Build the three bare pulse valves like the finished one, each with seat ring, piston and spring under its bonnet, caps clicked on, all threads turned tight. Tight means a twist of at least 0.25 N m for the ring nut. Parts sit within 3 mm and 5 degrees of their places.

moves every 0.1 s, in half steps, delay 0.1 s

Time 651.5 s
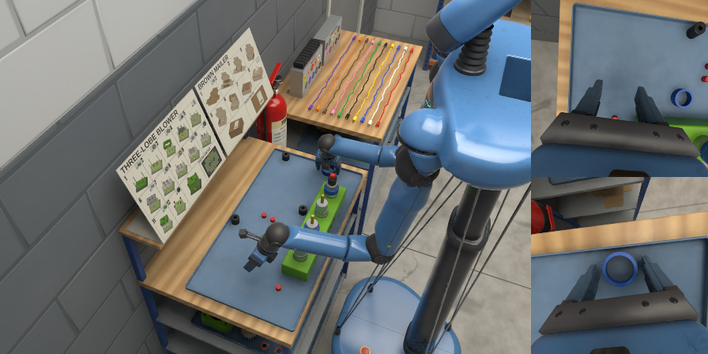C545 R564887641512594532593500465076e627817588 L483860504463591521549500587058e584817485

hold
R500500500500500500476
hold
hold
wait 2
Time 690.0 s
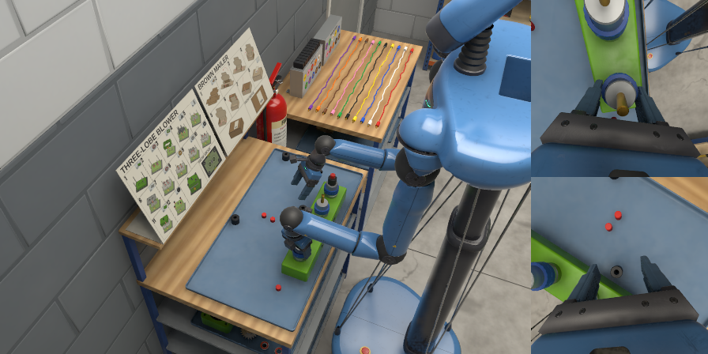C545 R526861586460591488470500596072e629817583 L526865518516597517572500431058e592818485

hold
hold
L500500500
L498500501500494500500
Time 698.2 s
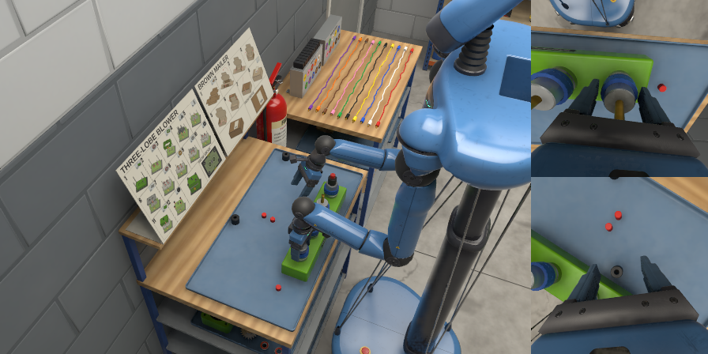C545 R526860585460591488470500596072e629817583 L526866518500600500467500405070e597818483

L500500500500388500500
L500500500502388499500
L500498500502388499500
L500498500500388500500
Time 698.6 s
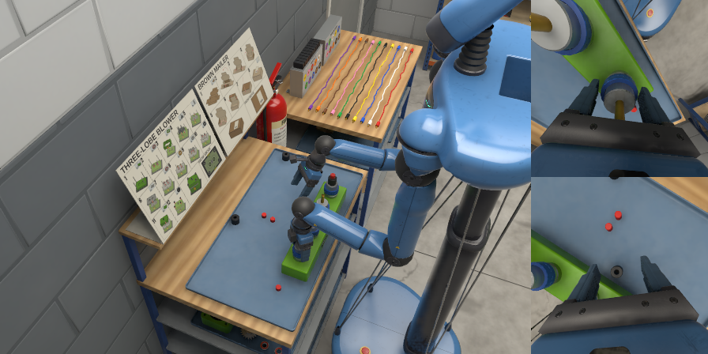C545 R526860585460591488470500596072e629817583 L526866518500600500551500414070e597818483

L501500502500388500500
L501500502500388500500
L500500500500388500500
L500500500500386500500
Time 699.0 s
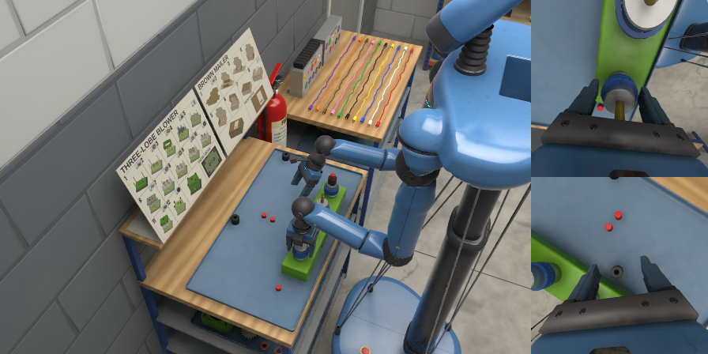C545 R526860585460591488470500596072e629817583 L526866519500600500599500483070e597818483

L502500499500388500500
L502500499500398500500
L500498500500416500500
L500498500500444500500
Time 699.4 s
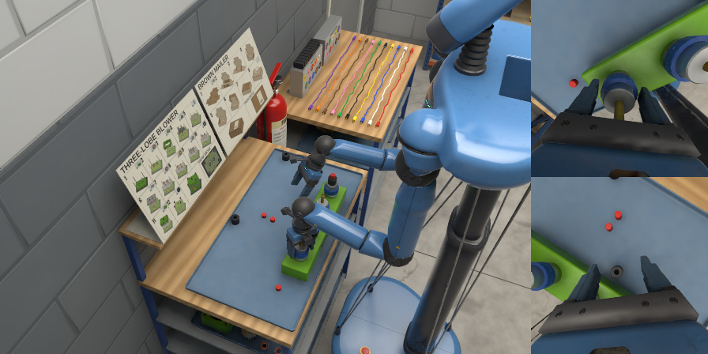C545 R526860585460591488470500596072e629817583 L526866518500600500580500560070e597818483

L500500500500476500500
hold
hold
hold
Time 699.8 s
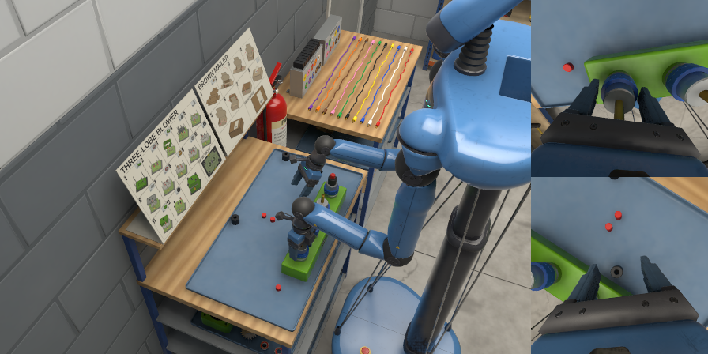C545 R526860585460591488470500596072e629817583 L526866518500600500568500573070e597818483

L500498500500500500478
hold
hold
L500500500
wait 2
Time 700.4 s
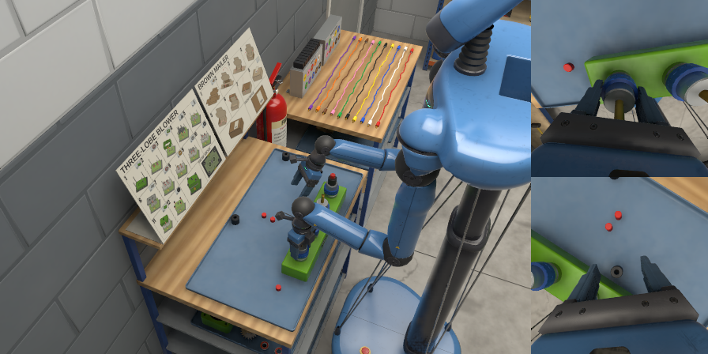C545 R526860585460591488470500596072e629817583 L526866518500600500568500573058e597818483

L500500500500522500500
L500500500500562500500
L500500500500592500500
L500500500500606500500
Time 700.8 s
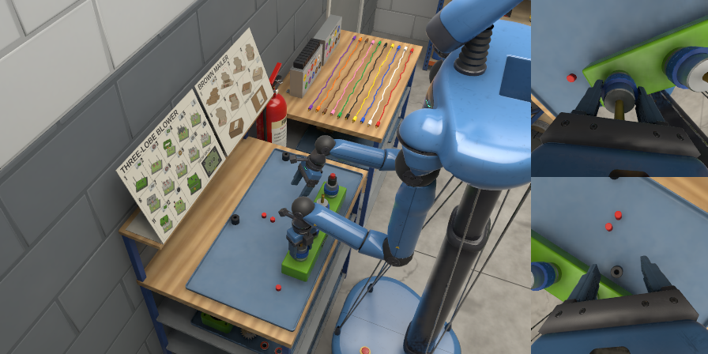C545 R526860585460591488470500596072e629817583 L526866518500600500596500529058e597818483

L500500500500610500500
L500500500500612500500
L500500500500612500500
L500500500500612500500
